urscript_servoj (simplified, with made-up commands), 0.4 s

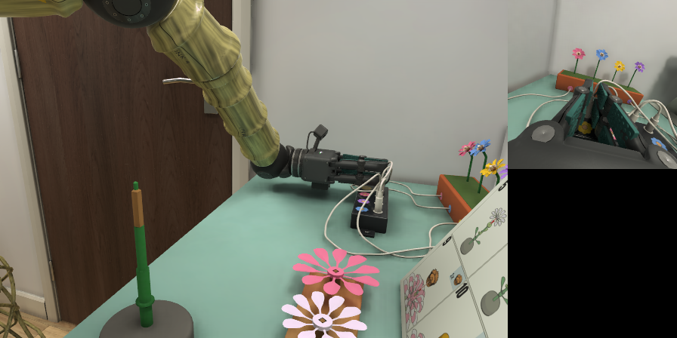R joints 96 -13 43 71 25 86 132, 949 199 66, 97 -26 -1, -26 -97 0, 10. Torso joints 596. Camera 756 -526 284, -8 95 -29, 100 9 2
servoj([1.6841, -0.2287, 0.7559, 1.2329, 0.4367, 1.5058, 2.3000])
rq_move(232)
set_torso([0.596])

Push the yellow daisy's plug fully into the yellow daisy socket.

servoj([1.6855, -0.2272, 0.7563, 1.2348, 0.4368, 1.5052, 2.2996])
rq_move(184)
